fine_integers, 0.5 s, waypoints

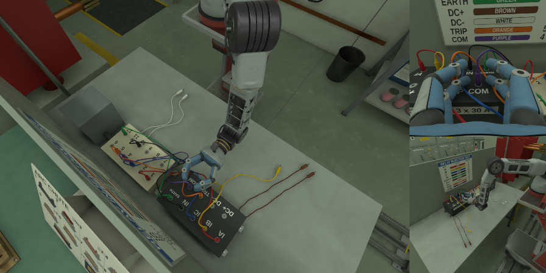R 747 358 145, 100 0 0, 0 -100 0, 33, tips 18 -26 146, 18 23 146, -18 24 146, -18 -24 146. Base. Camera 862 500 830, -36 -28 -89, -64 77 1
74713,35756,14492,-22132,-19,-22217,3299,1822,-2591,14618,1842,2307,14598,-1842,2356,14612,-1842,-2374,14582,0,0,0

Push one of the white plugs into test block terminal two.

69618,35579,15540,-22230,-1476,-21366,3990,1822,-2791,14718,1842,2804,14630,-1842,2856,14712,-1842,-2746,14653,-1,-2,1
